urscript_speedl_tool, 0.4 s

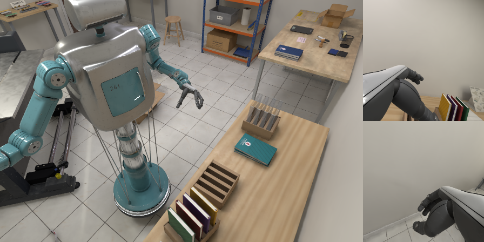R -856 794 233, 7 87 -48, -100 4 -8, 25, tips 15 27 124, 24 66 125, 6 67 125. L 20 720 849, -23 41 -88, -87 33 38, 96, tips 15 12 123, 21 -106 124, 4 -106 125. Base. Camera 1093, -1 70 72, 100 2 0

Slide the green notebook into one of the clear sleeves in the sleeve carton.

speedl(in_tool([0.000, 0.000, 0.000, 0.00, 0.00, 0.00]), a=5) # right
rq_move(189) # right
set_thumb([0.000, 0.000, 0.000]) # right
set_index([0.000, 0.000, 0.000]) # right
set_middle([0.000, 0.000, 0.000]) # right
speedl(in_tool([0.000, 0.000, 0.000, 0.00, 0.00, 0.00]), a=5) # left
rq_move(0) # left
set_thumb([0.000, 0.000, 0.000]) # left
set_index([0.000, 0.000, 0.000]) # left
set_middle([0.000, 0.000, 0.000]) # left
set_base([0.038, 0.127, 0.233])
